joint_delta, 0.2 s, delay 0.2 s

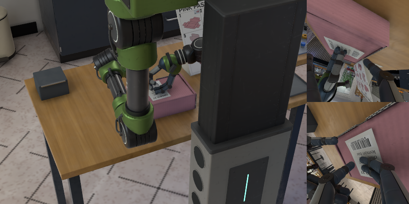R joints -9 -3 98 73 -72 109, 464 19 896, 3 59 -81, -27 -77 -57, 12, tips 0 -16 146, 12 12 146, -12 15 147. L joints -2 -3 106 27 -62 -146, 513 60 913, 2 -74 -68, 95 23 -23, 105, tips 0 22 152, 12 -100 131, -12 -100 131. Torso joints 676. Base. Camera -943 578 2009, 73 -29 -62, -38 -93 -1

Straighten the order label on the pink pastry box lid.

R499500491502502495511t500501500i500519505m500503501 L614496544562411417499t500500500i500500500m500500500 B500500500
